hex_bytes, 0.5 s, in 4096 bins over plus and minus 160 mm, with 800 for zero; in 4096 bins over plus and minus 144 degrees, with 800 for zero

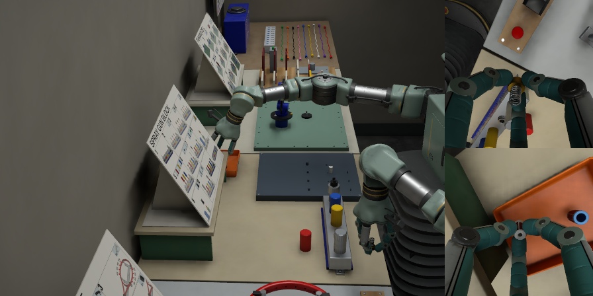R -70 981 1870, -44 90 8, 83 37 42, 8, tips 0 -11 146, 11 7 146, -11 6 146. L 320 895 1181, 0 100 0, -58 0 -82, 15, tips 0 12 146, 14 -8 146, -15 -9 146. Base. Camera 1037, -2 46 89, 100 5 0

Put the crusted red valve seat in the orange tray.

83781E86F800800800FFF8007E081082481F8227DD80E80F8058007FF800800800FFF800800800800800800800800800800800800
